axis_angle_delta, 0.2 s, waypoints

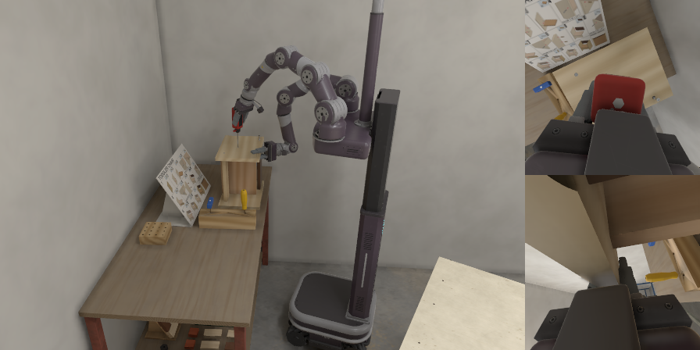R 472 -6 1046, 65 76 0, 0 0 -100, 22. L 568 -48 1200, 39 -13 -91, -34 -94 -1, 46. Base. Camera -223 1785 1908, 30 -84 -45, -94 -34 0

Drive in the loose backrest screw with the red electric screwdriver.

right position: -0.1 0.0 0.2; rotation: -0.96 -0.26 0.01 0.8; gripper: 0.0
left position: -0.1 0.0 -0.6; rotation: 0.21 -0.03 -0.98 2.4; gripper: 3.6
base: 0.0 0.0 0.0
